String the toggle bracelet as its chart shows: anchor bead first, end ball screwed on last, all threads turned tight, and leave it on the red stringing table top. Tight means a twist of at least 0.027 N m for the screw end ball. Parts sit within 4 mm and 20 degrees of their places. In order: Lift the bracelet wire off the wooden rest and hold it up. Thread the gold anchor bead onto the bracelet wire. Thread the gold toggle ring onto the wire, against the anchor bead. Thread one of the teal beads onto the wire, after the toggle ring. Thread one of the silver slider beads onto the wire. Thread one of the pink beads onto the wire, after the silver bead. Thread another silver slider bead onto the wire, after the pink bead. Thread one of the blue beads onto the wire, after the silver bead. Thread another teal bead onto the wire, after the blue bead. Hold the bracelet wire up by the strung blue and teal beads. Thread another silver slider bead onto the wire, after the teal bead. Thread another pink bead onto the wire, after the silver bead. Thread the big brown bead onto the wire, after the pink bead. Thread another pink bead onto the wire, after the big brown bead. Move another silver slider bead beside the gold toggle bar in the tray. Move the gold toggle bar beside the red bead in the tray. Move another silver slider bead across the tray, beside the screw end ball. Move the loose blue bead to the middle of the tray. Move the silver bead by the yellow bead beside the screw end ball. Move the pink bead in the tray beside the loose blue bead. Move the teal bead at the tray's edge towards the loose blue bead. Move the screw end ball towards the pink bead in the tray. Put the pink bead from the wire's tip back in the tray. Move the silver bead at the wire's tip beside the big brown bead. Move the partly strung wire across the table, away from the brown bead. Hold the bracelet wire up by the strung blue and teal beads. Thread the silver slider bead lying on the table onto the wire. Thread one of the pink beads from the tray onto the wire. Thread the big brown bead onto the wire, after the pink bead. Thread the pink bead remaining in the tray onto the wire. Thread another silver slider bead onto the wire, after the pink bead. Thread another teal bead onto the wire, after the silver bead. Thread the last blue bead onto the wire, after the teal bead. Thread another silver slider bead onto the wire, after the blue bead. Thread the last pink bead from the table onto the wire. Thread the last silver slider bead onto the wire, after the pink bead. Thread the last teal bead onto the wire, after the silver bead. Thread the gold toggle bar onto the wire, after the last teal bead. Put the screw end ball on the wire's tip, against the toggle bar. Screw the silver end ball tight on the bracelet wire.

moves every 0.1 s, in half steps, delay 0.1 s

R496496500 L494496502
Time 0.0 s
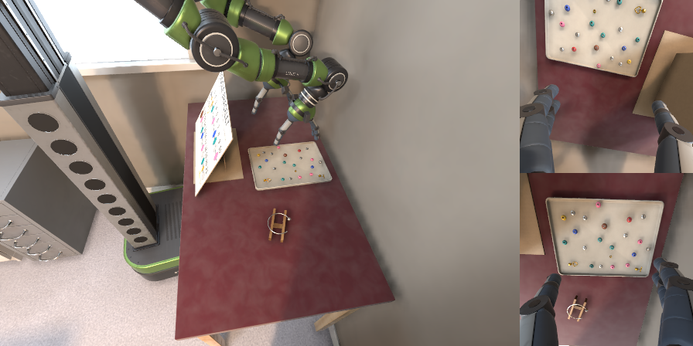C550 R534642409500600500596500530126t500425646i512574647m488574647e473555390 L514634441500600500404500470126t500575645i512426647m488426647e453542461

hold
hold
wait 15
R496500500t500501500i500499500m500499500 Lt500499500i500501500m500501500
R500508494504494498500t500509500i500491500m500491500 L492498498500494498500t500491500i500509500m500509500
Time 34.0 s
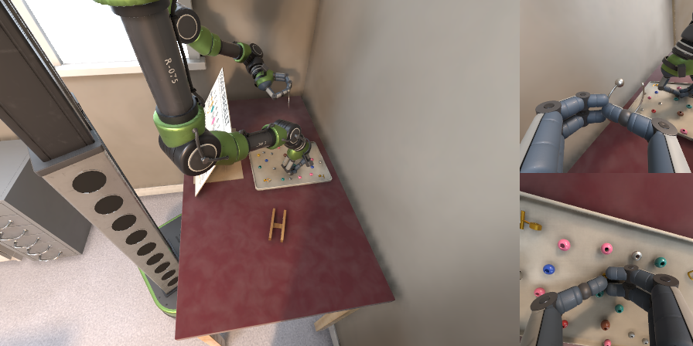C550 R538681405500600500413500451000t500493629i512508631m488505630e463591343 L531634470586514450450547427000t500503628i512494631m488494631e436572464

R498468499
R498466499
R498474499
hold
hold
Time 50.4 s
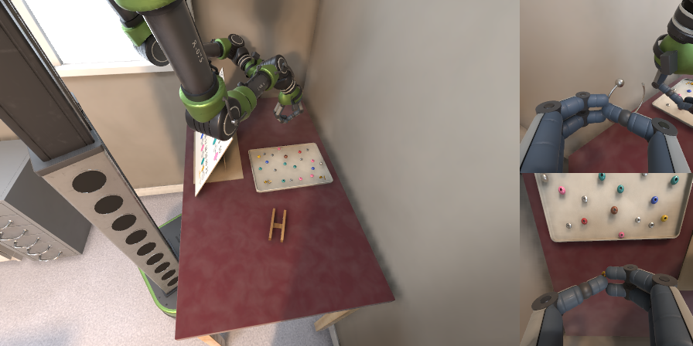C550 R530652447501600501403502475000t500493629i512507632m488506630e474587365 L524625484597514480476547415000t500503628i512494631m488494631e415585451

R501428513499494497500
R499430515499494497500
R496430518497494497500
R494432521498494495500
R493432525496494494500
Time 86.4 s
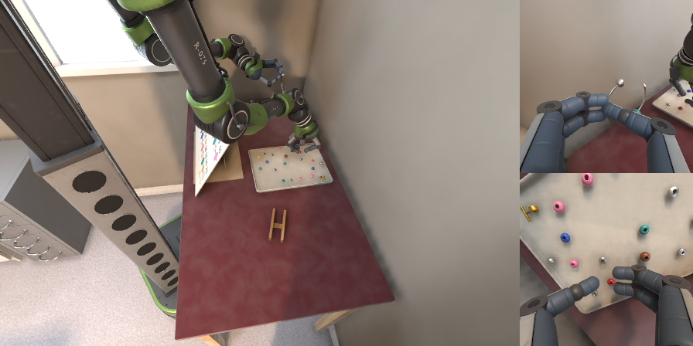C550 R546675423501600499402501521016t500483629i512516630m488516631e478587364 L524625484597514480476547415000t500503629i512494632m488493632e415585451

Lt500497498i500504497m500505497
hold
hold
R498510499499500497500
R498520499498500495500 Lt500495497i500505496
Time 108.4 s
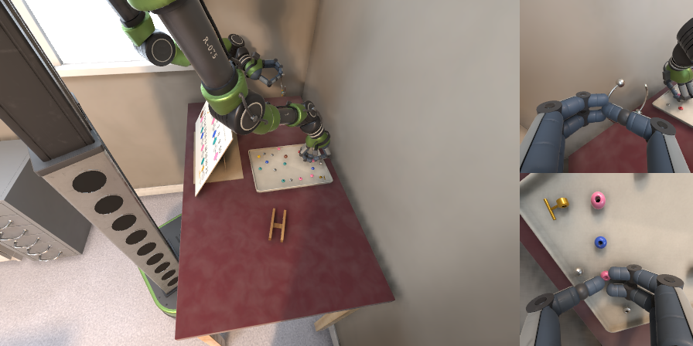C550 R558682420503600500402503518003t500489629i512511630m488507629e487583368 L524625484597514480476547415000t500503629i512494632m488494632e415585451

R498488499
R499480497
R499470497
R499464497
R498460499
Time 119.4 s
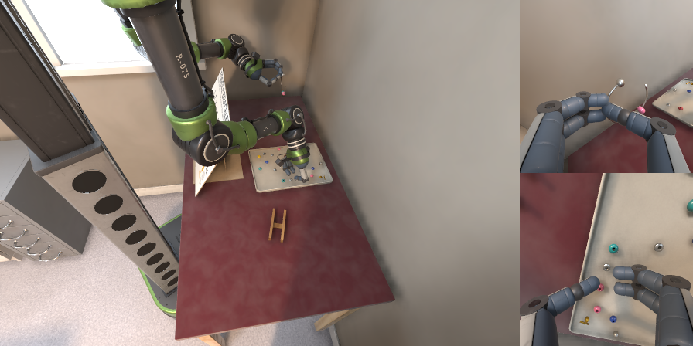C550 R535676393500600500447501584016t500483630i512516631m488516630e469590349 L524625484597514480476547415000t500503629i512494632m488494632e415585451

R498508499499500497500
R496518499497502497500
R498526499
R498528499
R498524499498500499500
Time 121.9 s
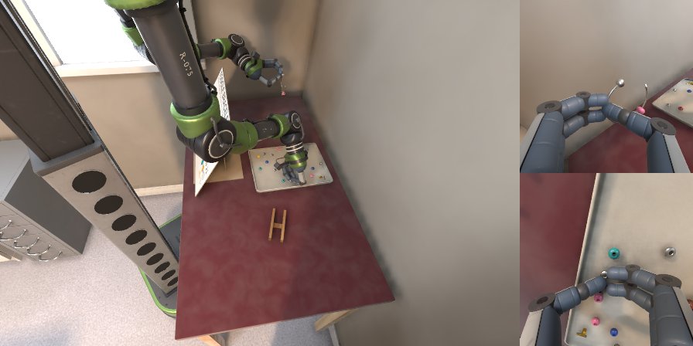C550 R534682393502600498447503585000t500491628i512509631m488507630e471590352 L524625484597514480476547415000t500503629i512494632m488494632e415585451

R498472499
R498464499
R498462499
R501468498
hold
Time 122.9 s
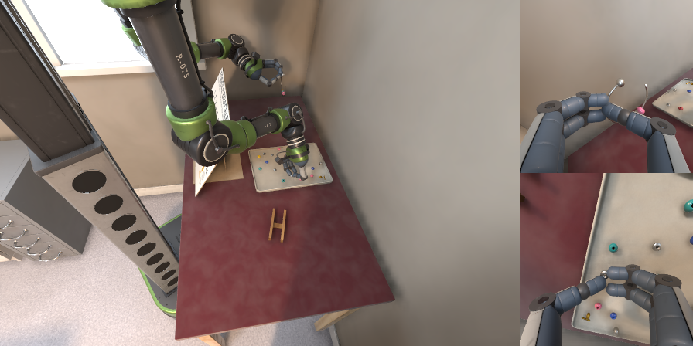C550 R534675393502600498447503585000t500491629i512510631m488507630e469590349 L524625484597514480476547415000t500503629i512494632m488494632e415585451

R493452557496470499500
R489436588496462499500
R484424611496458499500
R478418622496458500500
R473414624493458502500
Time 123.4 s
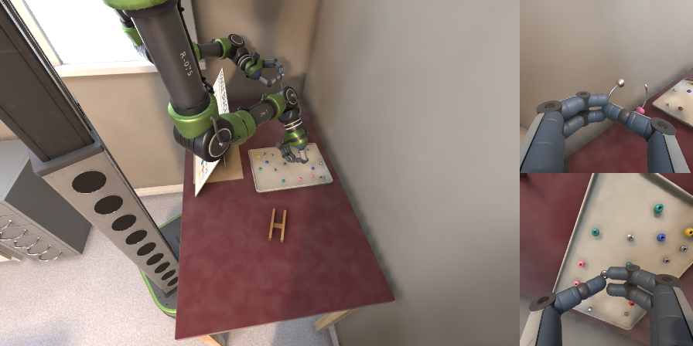C550 R533665406503600496431505572000t500491629i512510631m488507630e470590352 L524625484597514480476547415000t500503629i512494632m488494632e415585451

R469412623493456502500
R466408620493454502500
R463406616493452502500
R465402615491450501500
R470400615491448501500
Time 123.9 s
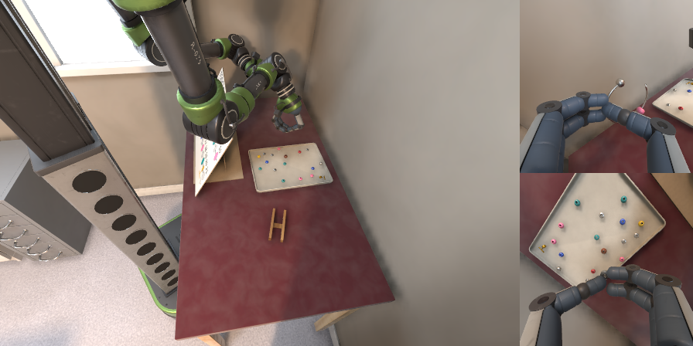C550 R527648429504600492413508548000t500491629i512510631m488507630e473588363 L524625484597514480476547415000t500503629i512494632m488494632e415585451

R476402615491448501500
R482404617491450501500
R491408621491450501500
R496412625491452501500
R502422620491450501500
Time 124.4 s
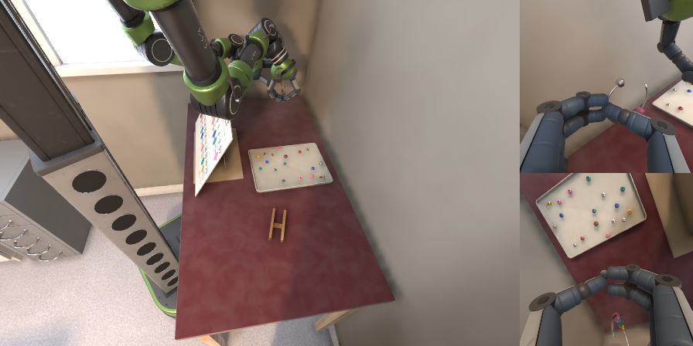C550 R524630452507599487402509516000t500491629i512510631m488507630e474583378 L524625484597514480476547415000t500503629i512494632m488494632e415585451

R505434611493450502500
R508454582494456500500
R504472553496466499500
R502488524498478499500
hold
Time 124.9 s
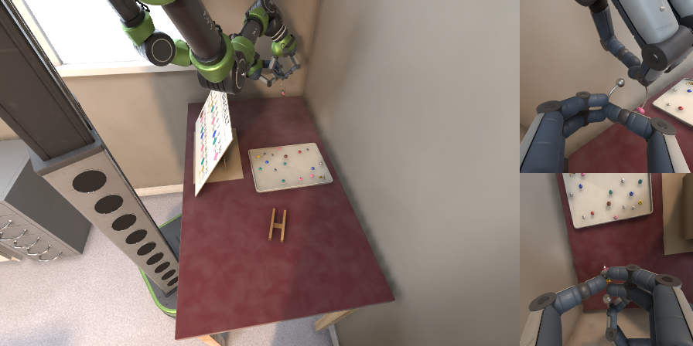C550 R525620470511598484401509487000t500491629i512510631m488507630e477574393 L524625484597514480476547415000t500503629i512494632m488494632e415585451

hold
hold
hold
hold
hold
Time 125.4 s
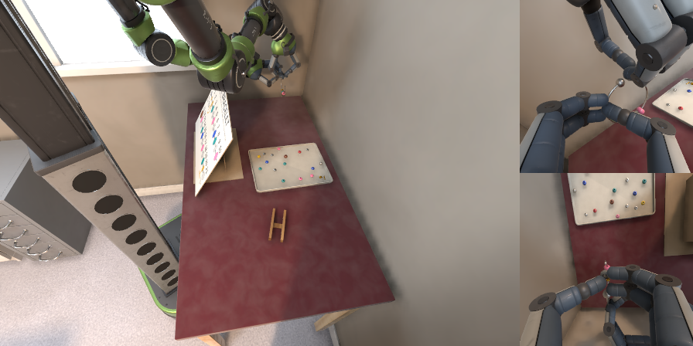C550 R525620471512598485402509484000t500491629i512510631m488507630e477574393 L524625484597514480476547415000t500503629i512494632m488494632e415585451

R500498496
R500498494
hold
hold
hold
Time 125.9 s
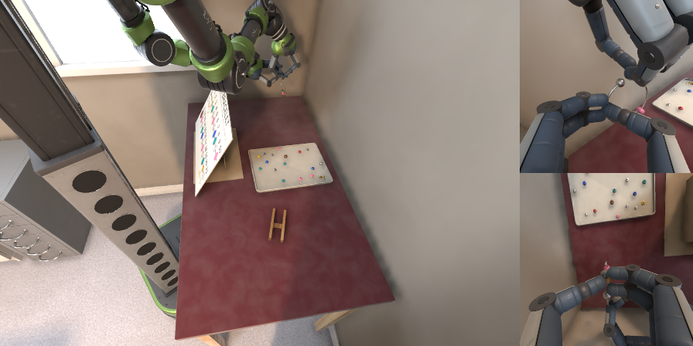C550 R525620470512598485402509484000t500491629i512510631m488507630e477574393 L524625484597514480476547415000t500503629i512494632m488494632e415585451

hold
hold
R500512496
R502524494
R503532493
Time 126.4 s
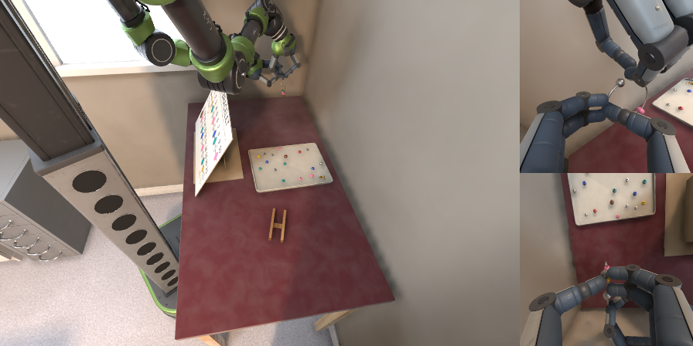C550 R525621470511598485402509484000t500491629i512510631m488507630e477574393 L524625484597514480476547415000t500503629i512494632m488494632e415585451

R503530493
R502522494
R500516494
R501512496
R500510496
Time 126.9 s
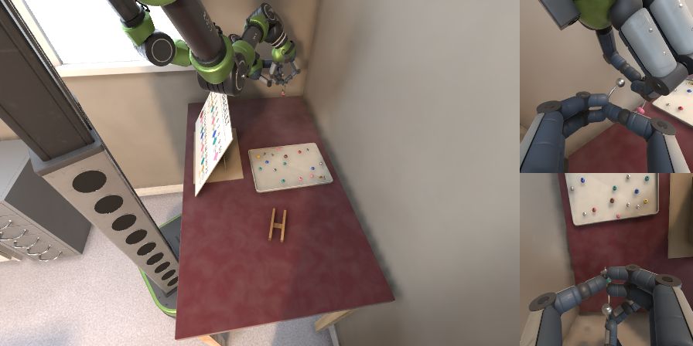C550 R525626470511598485402509484000t500491629i512510631m488507630e477575392 L524625484597514480476547415000t500503629i512494632m488494632e415585451

R501510496
R500510496
R500510494
R500510494
hold
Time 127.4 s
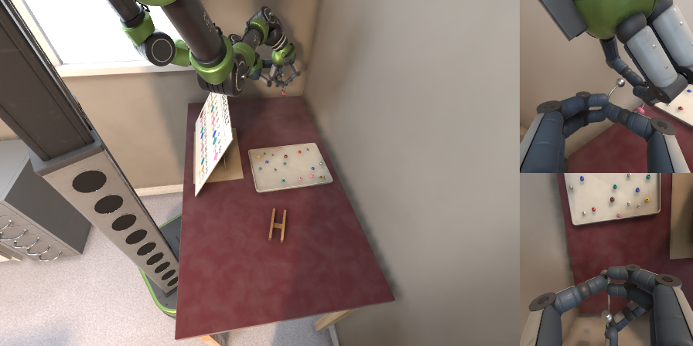C550 R526628469512598485402509484000t500491629i512510631m488507630e477575392 L524625484597514480476547415000t500503629i512494632m488494632e415585451

hold
hold
hold
Rm500499500
Rt500501500i500499500 Lt500495497i500505496
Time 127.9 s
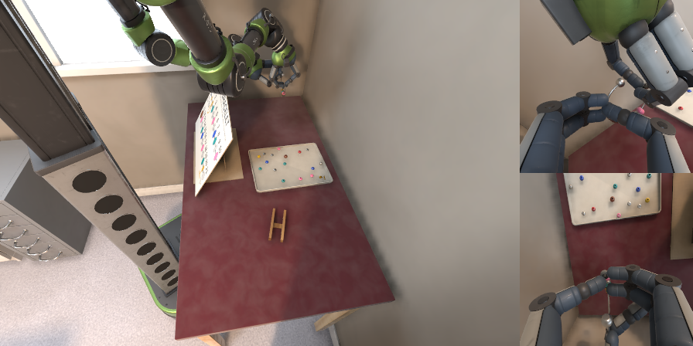C550 R526629469512598485402509484000t500491629i512510631m488507630e477575392 L524625484597514480476547415000t500503629i512494632m488494632e415585451

Rt500499500i500501500m500501500
Rt500497500i500502500m500503500
Rt500496500i500504500m500505500 Lt500496498i500505497
Rt500494500i500506500m500507500
Rt500494501m500507501
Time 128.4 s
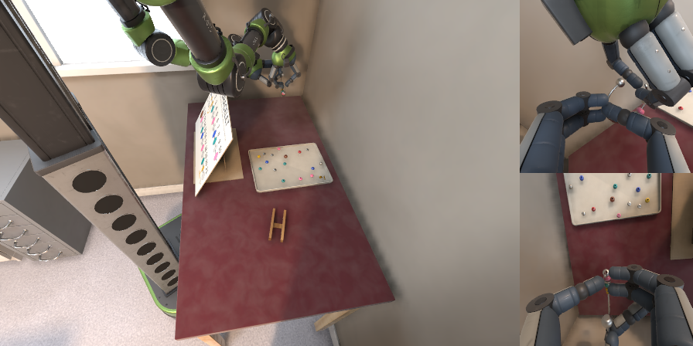C550 R526629469512598485402509484005t500488629i512512631m488509629e477575391 L524625484597514480476547415000t500503629i512494632m488494632e415585451

Rm500506501
Rt500497500
hold
hold
R499496497 Lt500495496i500506496m500506496
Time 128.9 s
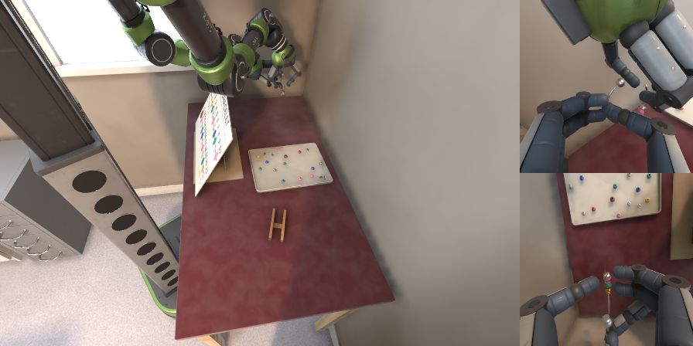C550 R526629469512598485402509484016t500483629i512516631m488516630e477575391 L524625484597514480476547415000t500503629i512494632m488494632e415585451

R498492499
R497482501 Lt500496498i500505497m500505497
R497476497i500501499m500501500
R502476471503508499500
R509484437504518500500i500501500
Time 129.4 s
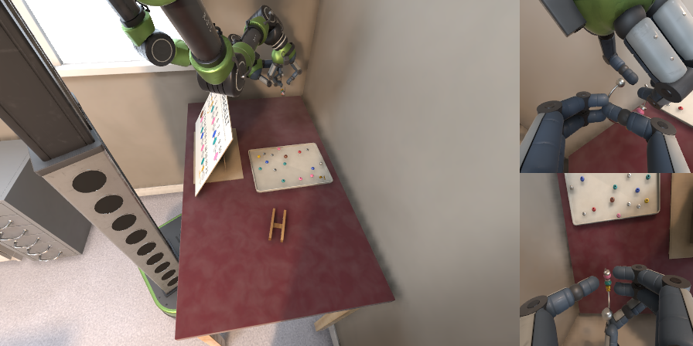C550 R525627469512598485402509484017t500482629i512516631m488516630e477575392 L524625484597514480476547415000t500503629i512494632m488494632e415585451

R523502404506526500500
R535522385506530502500 Lt500495497
R548548383507532503500 Li500506496m500506496
R557568393507532503500 Lt500494496
R561586405507530503500 Lt500496498i500505497m500505497
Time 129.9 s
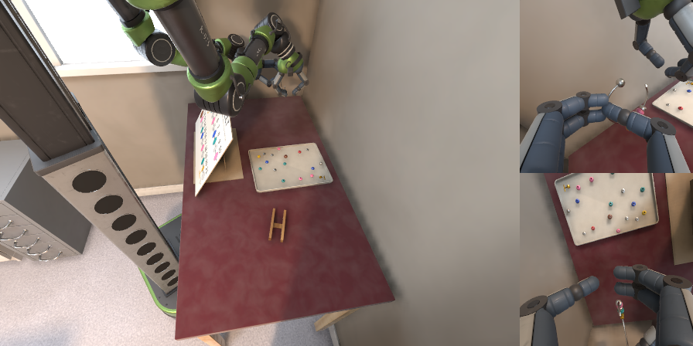C550 R531629452508599487400509501018t500482629i512517631m488517630e477581380 L524625484597514480476547415000t500503629i512494632m488494632e415585451

R563594412507528503500
R561600416507526503500
R559600415508524501500
R556600412508522501500
R556598408508520501500 Lt500495497m500506496
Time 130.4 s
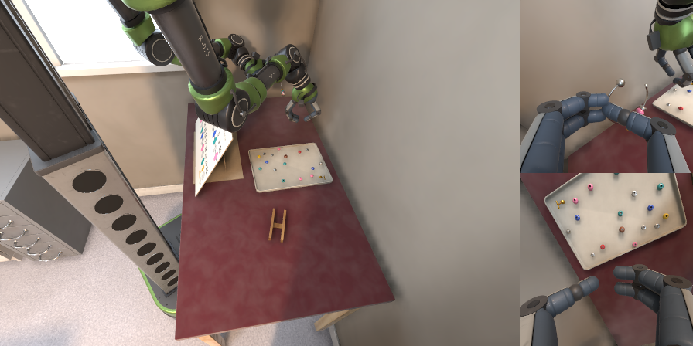C550 R543648436504600491402506519018t500482629i512517631m488517630e479585371 L524625484597514480476547415000t500503629i512494632m488494632e415585451

R553598404507520503500
R551596404507520503500 Lt500494496i500506496
R545596402507522503500 Lt500496498i500505497m500505497
R543592403508522501500
R533578418508522501500
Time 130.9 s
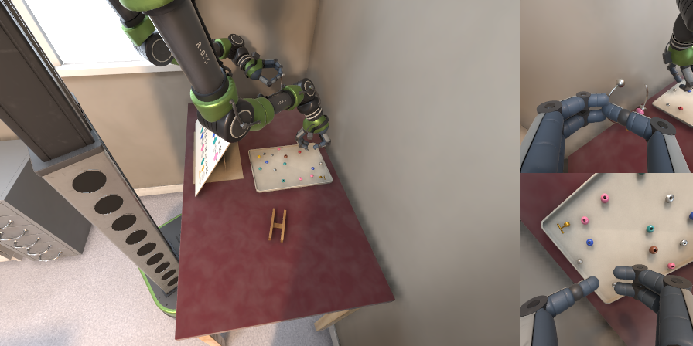C550 R553667418501600496405502533018t500482629i512517631m488517630e481586364 L524625484597514480476547415000t500503629i512494632m488494632e415585451

R524560441508520501500
R513536464506514500500
Lt500495497
Li500506496m500506496
R499500497 Lt500494496
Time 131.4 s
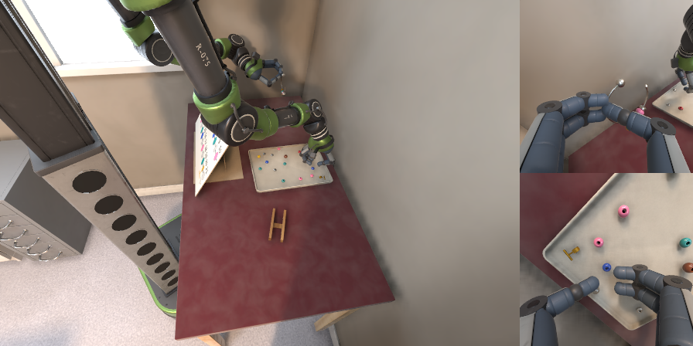C550 R557676409500600500409500542018t500482629i512517631m488517630e483586362 L524625484597514480476547415000t500503629i512494632m488494632e415585451

Lt500495497
Lt500496498i500504497m500504497
hold
hold
hold
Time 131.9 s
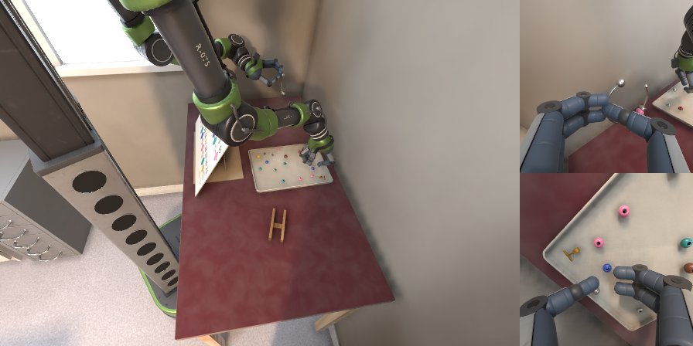C550 R557676409500600500409500542018t500482629i512517631m488517630e483586362 L524625484597514480476547415000t500503629i512494632m488493632e415585451

R499498502
hold
hold
R498498499
hold
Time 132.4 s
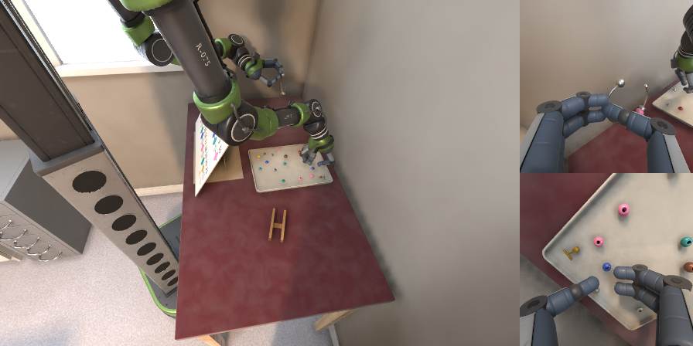C550 R557676409500600500409500542018t500482629i512517631m488517630e483586362 L524625484597514480476547415000t500503629i512494632m488493632e415585451

hold
hold
hold
R497510497499502497500
R495520496498502495500
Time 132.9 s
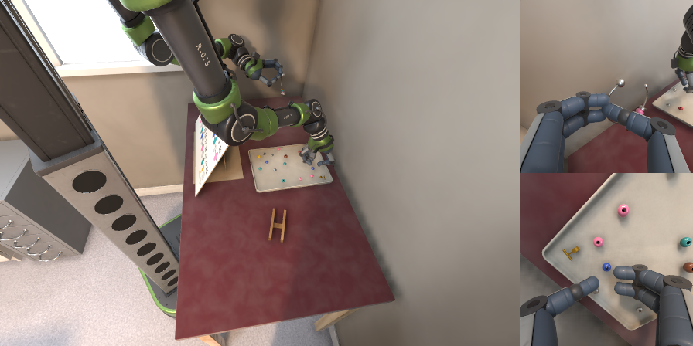C550 R557676409500600500409500542018t500482629i512517631m488517630e483586362 L524625484597514480476547415000t500503629i512494632m488493632e415585451

R494526498
R496528499
R498524499
R498518499 Lt500495497i500506496m500506496
R498510499
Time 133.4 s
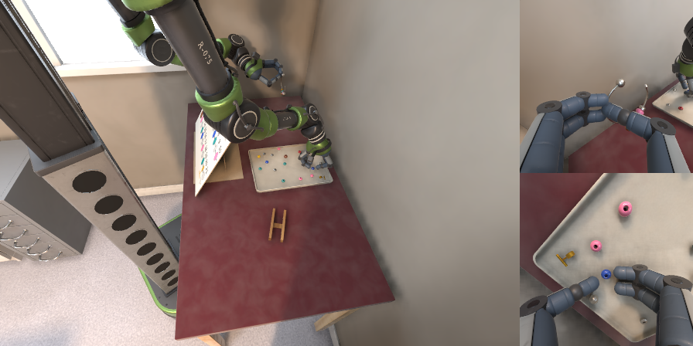C550 R557681409502600499410503543018t500482629i512517631m488517630e484586363 L524625484597514480476547415000t500503629i512494632m488493632e415585451

hold
Lt500494496i500507496m500507496
Rt500504501i500496500m500496500
Ri500495500m500495500
Rt500505500i500495500 Lt500496498i500504497m500505497
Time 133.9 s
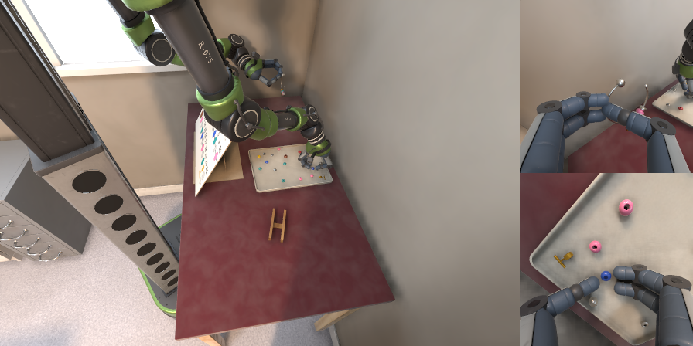C550 R557682409503600499410503543015t500484629i512516631m488515631e485585364 L524625484597514480476547415000t500503629i512494632m488494632e415585451

Rt500505500i500495500m500495500
Rt500505500i500495500m500495500
Rt500500501i500499500m500495500
Rt500499500m500495500
Rm500495500 Lt500495497i500506497
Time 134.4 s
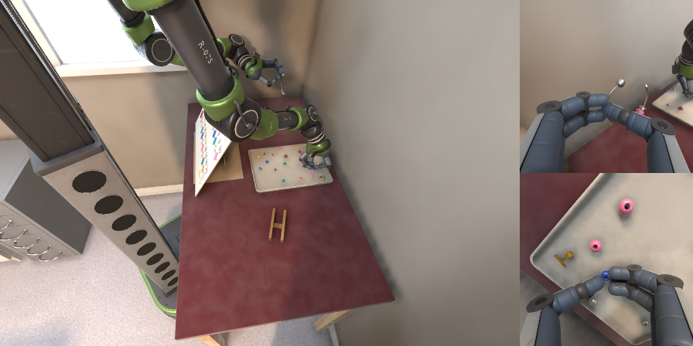C550 R557682409503600499410503543004t500488630i512512631m488508631e485585364 L524625484597514480476547415000t500503629i512494632m488494632e415585451

Rt500503499i500497499m500500499 Li500506496m500506496
Rt500505498i500496498m500500498 Lt500494496m500507496
Rm500501499
Rt500503499 Lt500495497m500506496
Lt500496498i500504497m500505497
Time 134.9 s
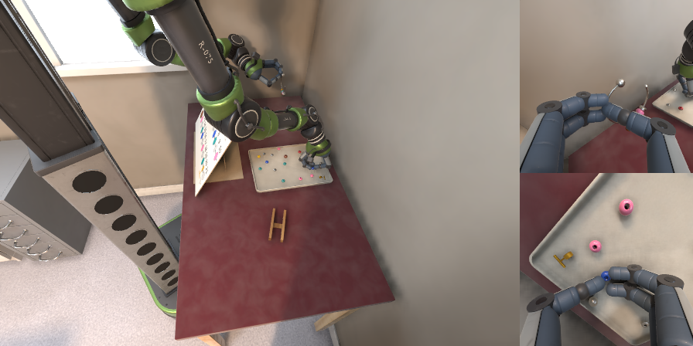C550 R557682409503600499410503543002t500490629i512511631m488506629e485585364 L524625484597514480476547415000t500503629i512494632m488494632e415585451

R499494497
R499488497
R499480497
R499472497
R498464499 Lt500495497i500506497
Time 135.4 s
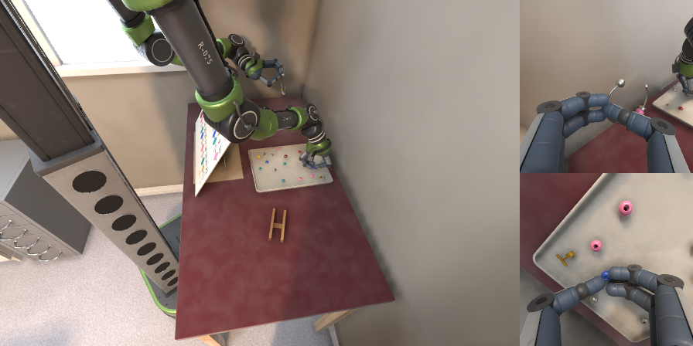C550 R557680409503600499410503543002t500490629i512511631m488506629e484586363 L524625484597514480476547415000t500503629i512494632m488494632e415585451

R498462499 Li500506496m500506496
R498468499 Lt500494496m500507496
hold
Lt500496498i500505497m500505497
hold
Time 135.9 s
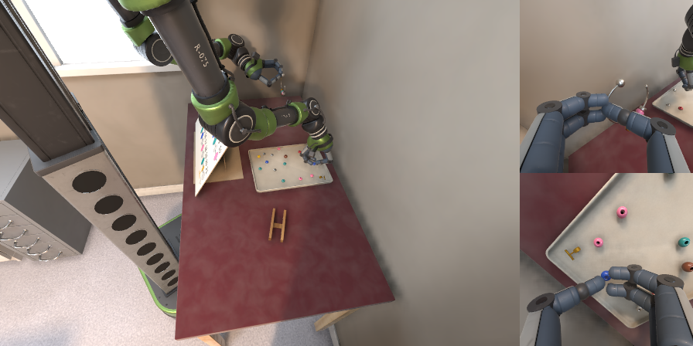C550 R557675409503600499410503543002t500490629i512511631m488506629e482587361 L524625484597514480476547415000t500503629i512494632m488494632e415585451

hold
hold
hold
Lt500495497
Li500506496m500506496
